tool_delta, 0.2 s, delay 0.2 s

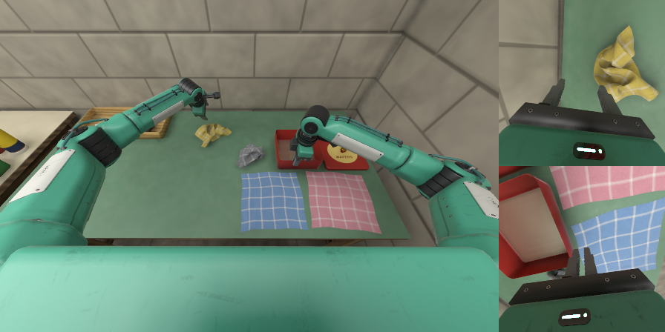R 189 542 408, -5 100 0, -9 0 -100, 10. L -224 532 724, 3 84 54, -4 54 -84, 66. Base. Head 0 54. Camera 661, 0 82 58, 100 0 0

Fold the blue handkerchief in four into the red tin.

R511497498501506490500 L500500500 B500500500
